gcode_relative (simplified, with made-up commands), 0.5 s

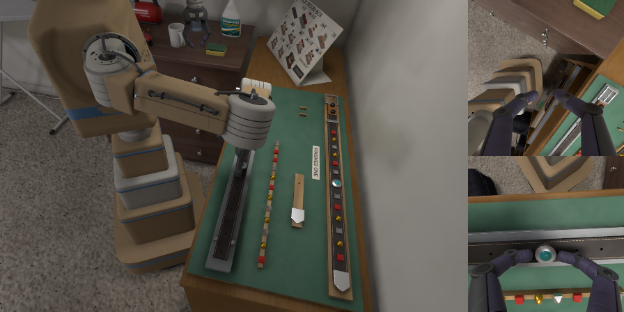R 336 -285 31, 0 0 -100, 57 82 0, 36, tips 0 -28 130, 0 25 130. L 308 236 213, 0 0 -100, 100 1 0, 25, tips 0 21 146, 0 -20 147. Base. Camera 102 -813 757, 23 61 -76, 95 -31 4

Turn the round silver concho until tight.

T1 G91 G1 X-1.3 Y0.1 Z0.1 A-0.1 B0.2 C58.8 S37.7
T1 M100 (index) 0.0 1.6 1.2
T2 G91 G1 X0.0 Y0.0 Z0.0 A0.0 B0.0 C0.0 S24.9
